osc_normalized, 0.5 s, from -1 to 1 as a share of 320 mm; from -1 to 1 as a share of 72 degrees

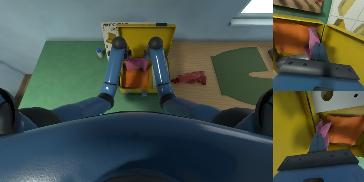R 601 -79 180, 33 10 -94, -94 1 -34, 3. L 603 70 180, 34 -10 -94, 94 -1 34, 4. Base. Head 0 69. Camera 87 0 834, 36 0 -93, 0 -100 0

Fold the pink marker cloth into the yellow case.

[-0.216, 0.003, -0.188, 0.000, 0.100, 0.000, 1.00, -0.214, 0.004, -0.190, -0.002, 0.106, 0.002, 0.99, 0.000, 0.000, 0.000, 0.000, 0.000]
